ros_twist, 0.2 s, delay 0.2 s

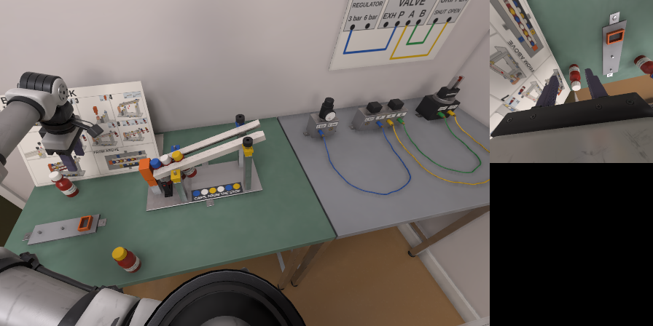R 766 371 156, 2 25 -97, -100 6 0, 51. Base. Camera 246 -16 626, 64 -14 -75, -21 -98 0

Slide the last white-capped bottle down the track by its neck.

twist: {linear: {x: 0.011, y: 0.110, z: -0.024}, angular: {x: 0.06, y: 0.01, z: -0.04}}
gripper: {position: 0.051}
cmd_vel: {linear: {x: 0.000, y: 0.000}, angular: {z: 0.00}}
